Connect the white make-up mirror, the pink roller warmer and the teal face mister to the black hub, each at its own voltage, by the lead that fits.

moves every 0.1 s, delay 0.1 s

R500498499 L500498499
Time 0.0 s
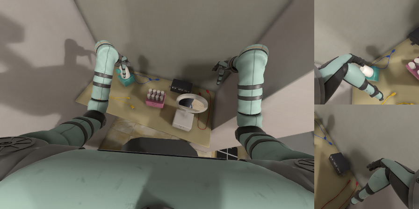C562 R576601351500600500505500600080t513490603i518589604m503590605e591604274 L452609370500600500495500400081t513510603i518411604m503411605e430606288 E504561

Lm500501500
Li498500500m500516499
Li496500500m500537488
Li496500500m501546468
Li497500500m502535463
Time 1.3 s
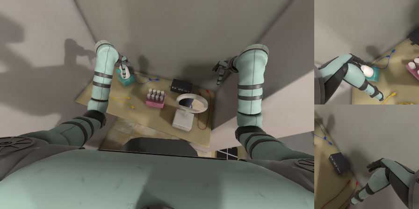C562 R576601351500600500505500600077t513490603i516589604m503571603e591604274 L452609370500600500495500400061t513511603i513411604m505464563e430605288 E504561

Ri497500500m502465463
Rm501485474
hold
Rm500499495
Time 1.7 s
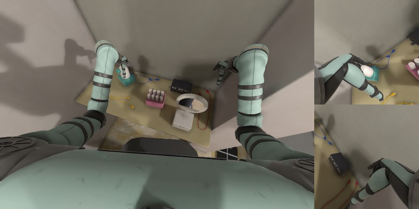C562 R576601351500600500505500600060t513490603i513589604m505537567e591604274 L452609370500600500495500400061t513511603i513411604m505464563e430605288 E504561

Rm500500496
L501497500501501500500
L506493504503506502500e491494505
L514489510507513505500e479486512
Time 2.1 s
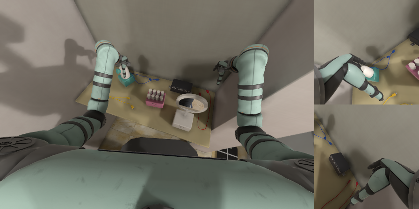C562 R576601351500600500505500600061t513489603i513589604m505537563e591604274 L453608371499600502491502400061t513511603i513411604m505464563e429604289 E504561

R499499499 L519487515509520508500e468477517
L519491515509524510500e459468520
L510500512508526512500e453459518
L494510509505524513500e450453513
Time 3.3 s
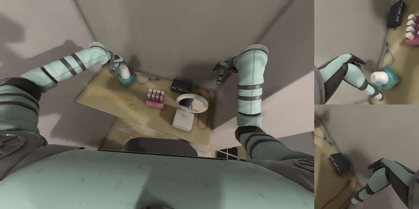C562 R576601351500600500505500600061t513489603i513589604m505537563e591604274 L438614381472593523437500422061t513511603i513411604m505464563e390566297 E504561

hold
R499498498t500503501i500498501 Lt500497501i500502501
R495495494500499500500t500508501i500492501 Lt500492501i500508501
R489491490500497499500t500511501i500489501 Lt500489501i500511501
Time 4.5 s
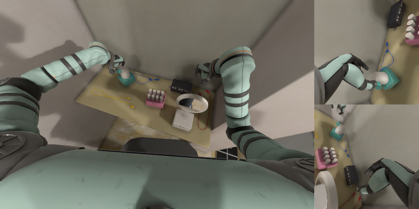C562 R544592336509599509466495594017t513518604i514560604m505537562e582605278 L438614381472593523437500422017t513482604i514440604m505464562e390566297 E504561

R464497488503484496500t500507499i500492499e487500507 Lt500493499i500508499
R466498488503484496500t501521494i502479494m500500498e487500507 Lt501479494i502521494m500500498
R467499489503483495500t500503500i500498500m500500501e487500506 Lt500497500i500502500m500500501
R469499490503484494500t499493502i499509502 Lt499507502i499491502
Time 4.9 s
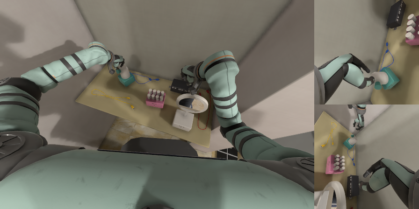C562 R528592332514598517443494582000t514530602i514548602m505537561e576605280 L438614381472593523437500422000t514470602i514452602m505464561e390566297 E504561

R470499489504484494500t499488503 Lt499512503
R472500488504484494500
R473501486504485494500
R474501484504485494500
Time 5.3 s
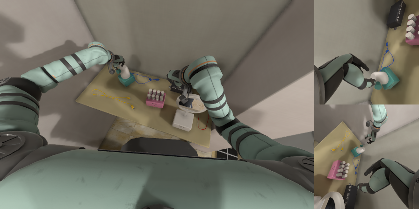C562 R515592327519594527425496566017t512518605i513560605m505537563e572604283 L438614381472593523437500422017t512482605i513440605m505464562e390566296 E504561

R475504482504486494500e499494508
R478508481504488494500e503494507
R486511485503493496500
R493511491501497498500
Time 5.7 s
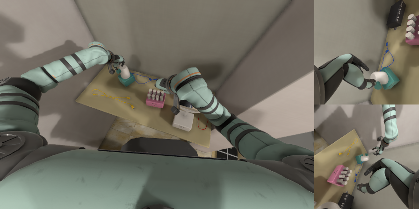C562 R506596320522591536415500552018t512518605i513560605m505537563e571603285 L438614381472593523437500422018t512482605i513440605m505464562e390566296 E504561

R498507495
hold
hold
R501498499
hold
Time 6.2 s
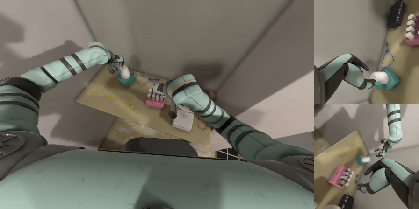C562 R505598320522591536414500551018t512518605i513560605m505537563e571604284 L438614381472593523437500422018t512482605i513440605m505464562e390566297 E504561

hold
R501498498 L502497498
R502497498 L502496497
R502497498
hold
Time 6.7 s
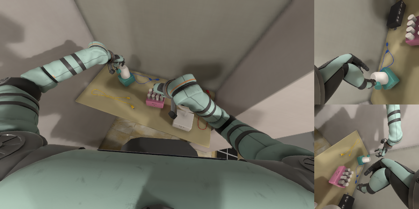C562 R505598319522591536414500551018t512518605i513560605m505537563e571604284 L438614381472593523437500422018t512482605i513440605m505464562e390566296 E504561

hold
hold
B500501497
B499503489
B499505480
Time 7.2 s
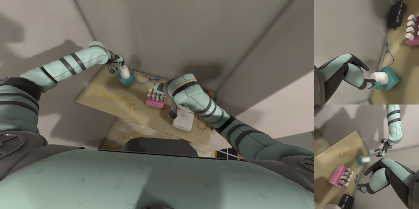C562 R505598319522591536414500551018t512518605i513560605m505537563e571604283 L438614381472593523437500422018t512482605i513440605m505464562e390565297 E504561

B499506471
B499508462
B498511455
B498513447
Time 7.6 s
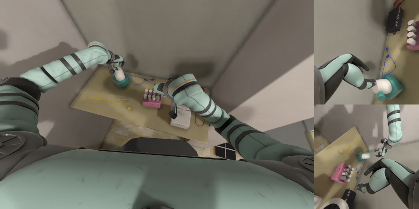C562 R505598319522591536414500551018t512518605i513560605m505537563e571604283 L438614381472593523437500422018t512482605i513440605m505464562e390565299 E504561

B498514441
B498515435
B497516430
B497517426
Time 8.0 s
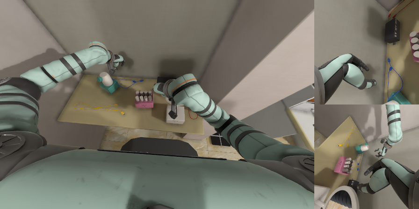C562 R505597319522591536414500551018t512518605i513560605m505537563e571604284 L438614381472593523437500422018t512482605i513440605m505464562e390565297 E504561

B498518423
B498519422
B497519421
B497519420
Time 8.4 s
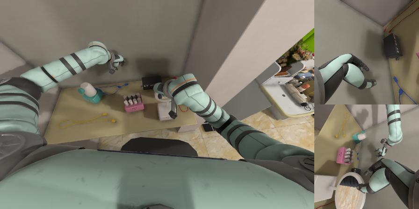C562 R505598319522591536414500551018t512518605i513560605m505537563e571604282 L438614381472593523437500422018t512482605i513440605m505464562e391565300 E504561

B498518422
B498517425
B497517428
B497516431
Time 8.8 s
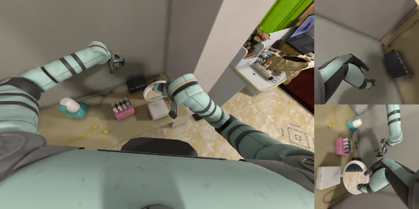C562 R505598319522591536414500551018t512518605i513560605m505537563e572604282 L439614381472593523437500422018t512482605i513440605m505464562e391565300 E504561

B498515437
B498513444
B498512450
B499510457
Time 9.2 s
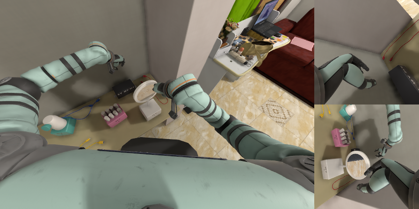C562 R505598319522591536414500551018t512518605i513560605m505537563e572604283 L439614381472593523437500422018t512482605i513440605m505464562e391565299 E504561

B499508465
B499506474
B499504483
B499502492
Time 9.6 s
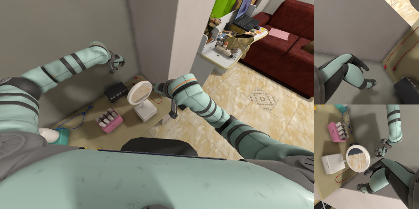C562 R505598319522591536414500551018t512518605i513560605m505537563e572604284 L439614381472593522437500422018t512482605i513440605m505464562e391565296 E504561

hold
hold
hold
hold
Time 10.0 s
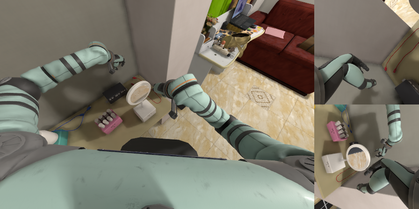C562 R505597319522591536414500552018t512518605i513560605m505537563e571604284 L438614381472593523437500422018t512482605i513440605m505464562e390565297 E504561

E504497
E524485
E555467
E585449
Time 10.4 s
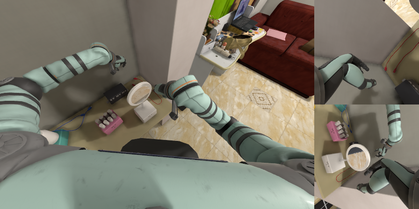C560 R510598318524591535417500556018t512518605i513560605m505537563e574604279 L447614384474593524433500426018t512482605i513440605m505464562e394566302 E507559

E600440
E594444
E568459
hold
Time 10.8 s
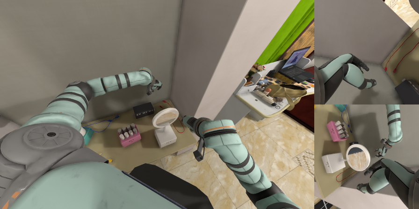C547 R540602306535591524443500582018t512518605i513560605m505537563e586608247 L504618389484593532411500455018t512482605i513440605m505464562e425570332 E528546

hold
hold
hold
hold
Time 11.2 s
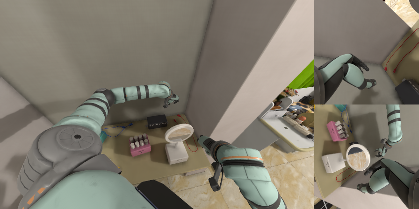C543 R549604299538591519454500589018t512518605i513560605m505537563e587610234 L525620386488593534406500467018t512482605i513440605m505464562e439572339 E535542

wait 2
R500500498 L500500498
R500504498e505502501 L500504498e501507500
R500509498e507506502 L500509498e501514500
R501515499e507512502 L500515499e501520500
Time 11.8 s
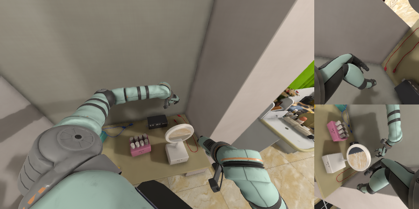C543 R549604298538591519454500589018t512518605i513560605m505537563e589609234 L525621386488593534406500467018t512482605i513440605m505464562e439573339 E535542

R501519499e507515501 L501518499e501522500
R500524499e508517499 L501523498e501525500
R500523499e507518500 L500522498e501524500
R501519498e505518502 L500518499e501522501
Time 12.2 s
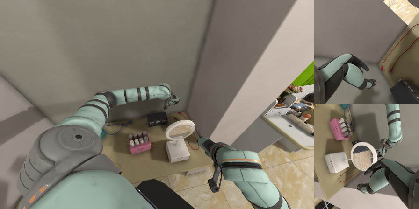C543 R549606298538591519454500589018t512518605i513560605m505537563e591608233 L524623385488593534406500467018t512482605i513440605m505464562e439574338 E535542

R500519498e505518503 L500518499e501522501
R500519498e505518503 L500519499e501522501
R501517499e504518504 L500518499e501521502
R501518499e504518504 L500518498e501521502
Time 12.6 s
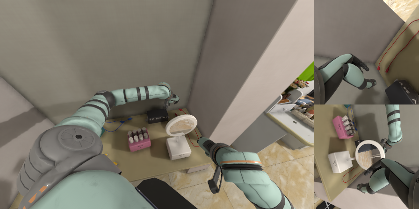C544 R548606297538591519454500589018t512518605i513560605m505537563e592606233 L523622384488593534406500467018t512482605i513440605m505464562e438574338 E535542

R500519498e504518504 L500518498e501522502
R500518498e504518505 L500517499e501522502
R500518499e504518505 L500518499e501521503
R500518499e504518505 L500519498e501521503
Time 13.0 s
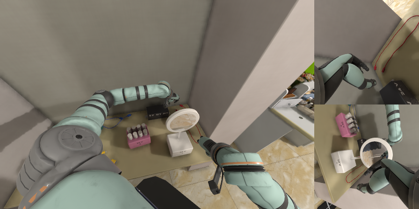C545 R547605295538591519454500589018t512518605i513560605m505537563e593605233 L522622382488593534406500467018t512482605i513440605m505464562e436574336 E535542

R500518498e505518505 L500518498e501522503
R500519498e505518505 L500518499e501522503
R500518499e505518506 L500518499e501522503
R500519499e506517506 L501518498e501522503
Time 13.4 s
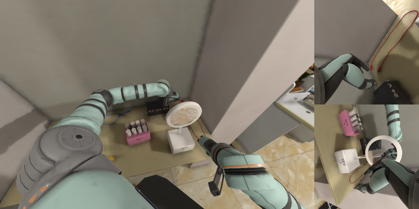C546 R545604292538591519454500589018t512518605i513560605m505537563e593603233 L520621379488593534406500466018t512482605i513440605m505464562e434574335 E535542

R500519498e507517506 L500518498e501521504
R500517498e507516508 L500517499e500521504
R500515498e508513511 L500514499e500520504
R500511499e509509514 L500510498e500517505
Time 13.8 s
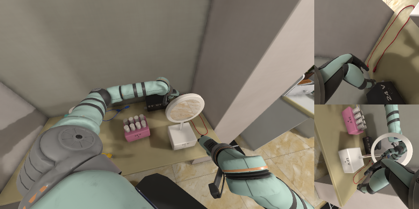C547 R542603288537591519454500589018t512518605i513560605m505537563e593600233 L517619376488593534406500466018t512482605i513440605m505464562e430573333 E535542

R500505499e509501511 L500504498e500511503
Re507495504 L500499499
hold
hold
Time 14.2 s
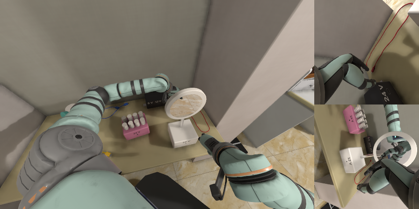C548 R541600287538591520454500589018t512518605i513560605m505537563e595596235 L516616374488593534406500466018t512482605i513440605m505464562e429572332 E535542

L500500498
hold
L502501502
L506503509500498500500
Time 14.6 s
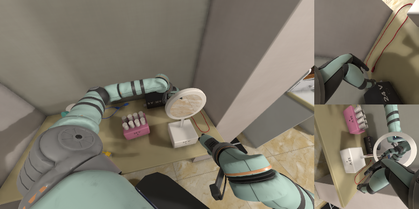C548 R541601287538591519454500589018t512518605i513560605m505537563e595597235 L516617375488593534406500466018t512482605i513440605m505464562e429572332 E535542

R500499498 L512506518500496500500
L520510530500495500500
L525513539500494500500
L527515541501493500500
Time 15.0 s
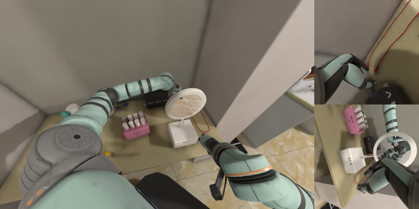C548 R541601287538591519454500589018t512518605i513560605m505537563e595597235 L523621386486594532408500460018t512482605i513440605m505464562e438575334 E535542

L524516535501494500500
L515515523501496500500
L508511512501497500500
L503505504
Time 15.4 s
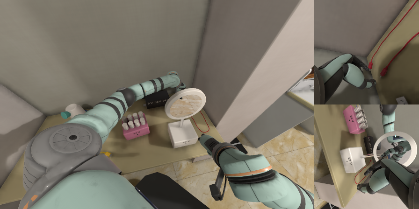C548 R541601287537591519454500589018t512518605i513560605m505537563e595597235 L531629400483594530412499453018t512482605i513440605m505464563e458577334 E535542

hold
hold
hold
hold
L500505497
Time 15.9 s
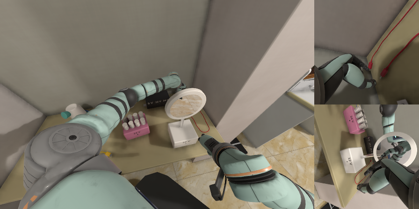C548 R541601287538591519454500589018t512518605i513560605m505537563e595597235 L531629400483594531412500453018t512482605i513440605m505464563e459577334 E535542

L501511496501500500500
L501518495
L501523495
L501520496
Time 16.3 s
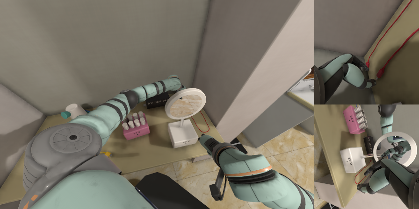C548 R541601287537591519454500589018t512518605i513560605m505537563e595597235 L532636399483593532412500453018t512482605i513440605m505464563e461581332 E535542

L500513498
L500507498
L499503498
L499502499
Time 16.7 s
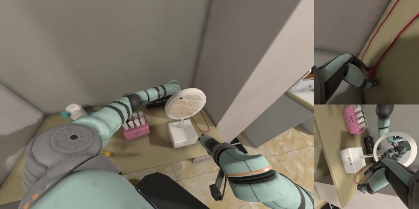C548 R541601287537591519454500589018t512518605i513560605m505537563e595597235 L532641399483593532412500453018t512482605i513440605m505464563e462583331 E535542

Lt501500500
hold
hold
Lt501494500i500504500
hold
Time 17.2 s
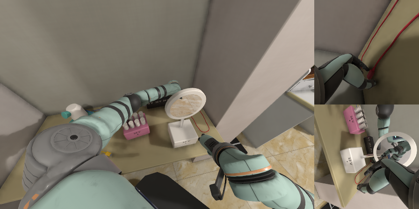C548 R541601287537591519454500589018t512518605i513560605m505537563e595597235 L532641399483593532412500453018t512482605i513440605m505464562e463583331 E535542

Li500504500
Lt501494500i500505500
Li500505500
L498502499t502494500i501506500
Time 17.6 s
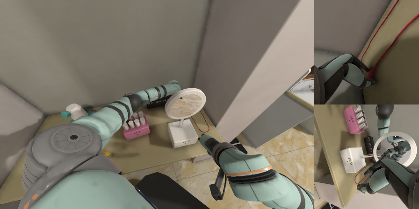C548 R541601287537591519454500589018t512518605i513560605m505537563e595597235 L532641399483593532412500453012t511477605i512442606m505464562e463583331 E535542

Lt502494500i501507500
Lt501494500i501508500
Lt501494499i501509499
Lt501494500i502511499
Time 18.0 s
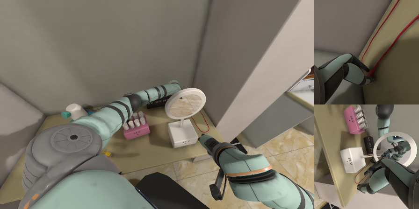C548 R541601287537591519454500589018t512518605i513560605m505537563e595597235 L533641399484593532412501453005t512471605i512443607m505464562e463583331 E535542

Lt501495500i502512499
Lt500496500i502512499
Lt500497499i501510498
Lt501492497i503516495m500500498
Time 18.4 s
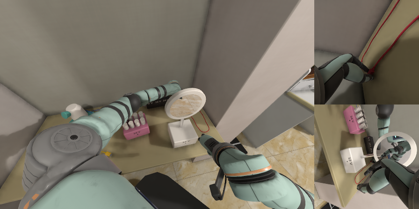C548 R541601287537591519454500589018t512518605i513560605m505537563e595597235 L533641399484593532412501453000t512467605i512447607m505464562e463583331 E535542

Lt502486494i504520492m500500497
Lt503484493i504519492
Lt503483493i503519492m500500497
Lt502485494
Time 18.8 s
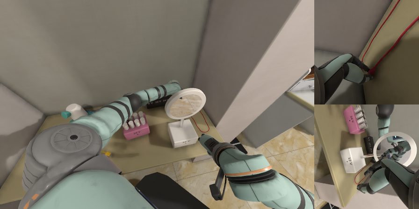C548 R541601287537591520454500589018t512518605i513560605m505537563e595597235 L533641400484593533412501452000t512467604i516448607m505464560e463583331 E535542

Lm500500497
hold
hold
L500494498500500500500t505476489i504528487m500500497
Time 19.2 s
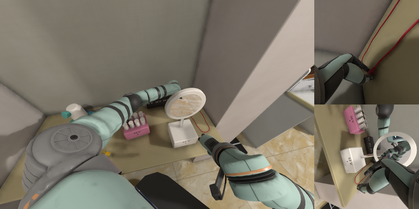C548 R541601287537591520454500589018t512518605i513560605m505537563e595597236 L533641399484593532412501453000t512467604i514449607m505464556e463583331 E535542

L501483494500502500500t507467481i507537479
L499471487499504499500t506469483i506534481
L494467477498507499500t505473486i505530485m500499498
L485473469497510500500t506470484i507532483
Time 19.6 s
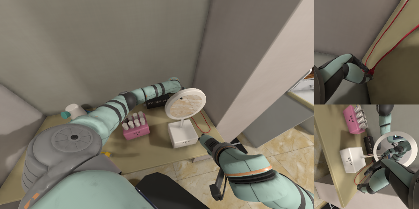C548 R541601287537591519454500589018t512518605i513560605m505537563e595597235 L532631393487594532409501458000t512467604i513449607m505463554e454580332 E535542

L477482465496511500500t507467481i508535480
L474490464496511500500t507466480i508536478e458491499
L473495464496511500500
L472499463497511500500
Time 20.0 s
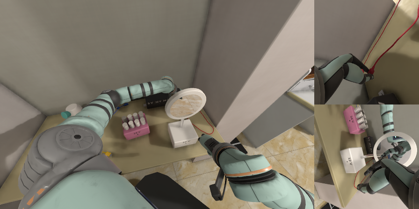C548 R541601287537591519453500589018t512518605i513560605m505537563e595597235 L522626378492595530403500474000t515467604i513450606m505463553e435577332 E535542

L472501463497511500500
L472502463497511500500
L473502462498511500500t500467480
L474503462499510501500
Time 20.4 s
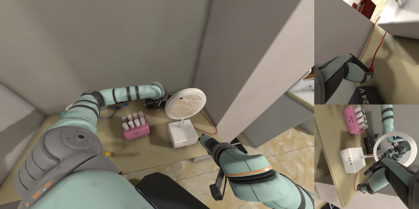C548 R541601287537591519453500589018t512518605i513560605m505537563e595597235 L510628362497596528400500490000t521465604i513450606m505463553e419573327 E535542

L475505461499510501500
L477506460500510500500t496469482i508537478
L478505459500510500500
L480505459501510500500
